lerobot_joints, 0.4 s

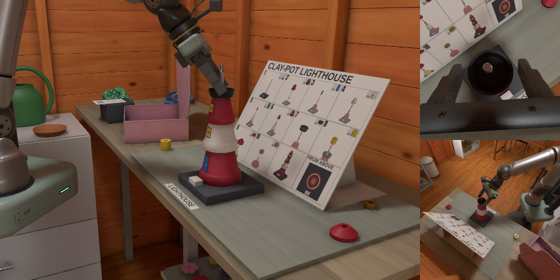R joints -76 13 -71 105 26 37 -22, 575 131 250, 56 14 -82, 25 -97 0, 71. Torso joints 449. Base. Camera 838 -708 392, -31 91 -29, 95 33 1
{"j1.pos": -75.6, "j2.pos": 13.0, "j3.pos": -70.8, "j4.pos": 105.3, "j5.pos": 25.7, "j6.pos": 37.3, "j7.pos": -21.6, "grip.pos": 64, "t1.pos": 448.6, "forward.pos": 0.0, "left.pos": 0.0, "turn_left.pos": 0.0}

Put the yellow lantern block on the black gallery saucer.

{"j1.pos": -96.0, "j2.pos": 6.2, "j3.pos": -86.5, "j4.pos": 104.3, "j5.pos": 12.2, "j6.pos": 41.2, "j7.pos": -10.5, "grip.pos": 64, "t1.pos": 448.0, "forward.pos": 0.0, "left.pos": 0.0, "turn_left.pos": 0.0}
